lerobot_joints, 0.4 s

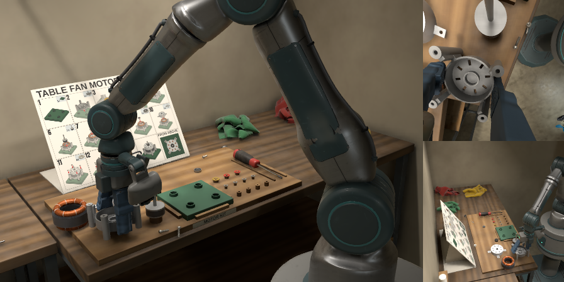R joints -36 21 114 0 44 -57, 418 280 52, 0 0 -100, -100 -5 0, 83. Torso joints 52. Base. Camera -441 611 579, 78 -51 -35, -56 -83 -2
{"j1.pos": -35.9, "j2.pos": 21.3, "j3.pos": 114.4, "j4.pos": 0.0, "j5.pos": 43.9, "j6.pos": -56.9, "grip.pos": 93, "t1.pos": 52.4, "forward.pos": 0.0, "left.pos": 0.0, "turn_left.pos": 0.0}

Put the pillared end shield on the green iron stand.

{"j1.pos": -34.1, "j2.pos": 12.7, "j3.pos": 109.6, "j4.pos": 0.0, "j5.pos": 57.2, "j6.pos": -58.6, "grip.pos": 80, "t1.pos": 52.5, "forward.pos": -0.1, "left.pos": -0.1, "turn_left.pos": 0.0}
